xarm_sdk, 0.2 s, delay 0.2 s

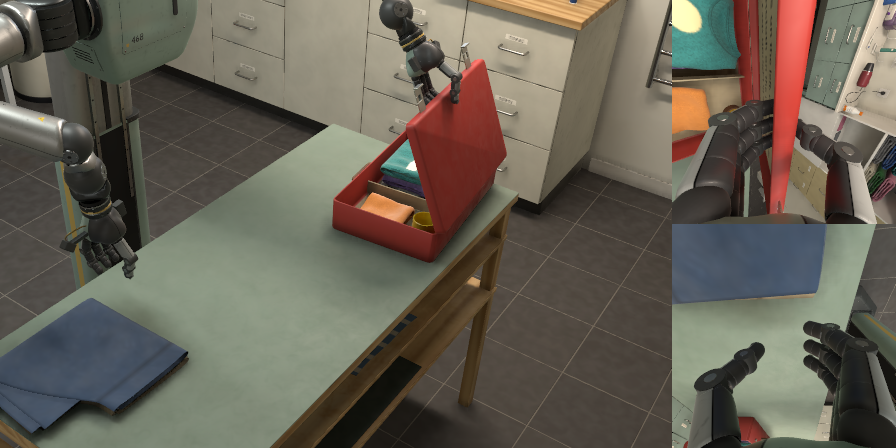R 351 -364 110, 7 13 -99, -100 -1 -7, 45, tips 0 -32 145, 23 30 146, 0 31 146, -23 31 147. L 702 352 320, 65 6 -76, 76 8 65, 12, tips 0 16 141, 23 -13 145, 0 -14 145, -23 -12 145. Base. Camera 1453 -1243 1190, -45 68 -58, 82 57 5
right.set_servo_cartesian([351.4, -364.2, 110.3, -176.0, 7.7, -88.8])
right.set_gripper_position(304)
right.move_thumb(0.0, -32.1, 144.8)
right.move_index(23.0, 30.4, 146.4)
right.move_middle(0.0, 30.7, 146.4)
right.move_ring(-23.0, 30.6, 146.6)
left.set_servo_cartesian([702.3, 351.9, 320.1, 139.5, 0.2, 95.7])
left.set_gripper_position(82)
left.move_thumb(0.0, 15.6, 141.4)
left.move_index(23.0, -12.6, 144.8)
left.move_middle(0.0, -14.2, 145.1)
left.move_ring(-23.0, -12.4, 144.7)
base.move(0.0, 0.0, 0.0)

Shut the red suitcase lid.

right.set_servo_cartesian([351.4, -364.5, 110.4, -176.0, 7.7, -88.8])
right.set_gripper_position(306)
right.move_thumb(0.0, -32.0, 144.7)
right.move_index(23.0, 29.9, 146.3)
right.move_middle(0.0, 30.0, 146.3)
right.move_ring(-23.0, 30.0, 146.5)
left.set_servo_cartesian([672.1, 348.6, 310.5, 138.6, 0.2, 95.7])
left.set_gripper_position(127)
left.move_thumb(0.0, 19.6, 144.9)
left.move_index(23.0, -17.1, 146.5)
left.move_middle(0.0, -16.8, 146.7)
left.move_ring(-23.0, -15.9, 146.3)
base.move(0.0, 0.1, 0.0)
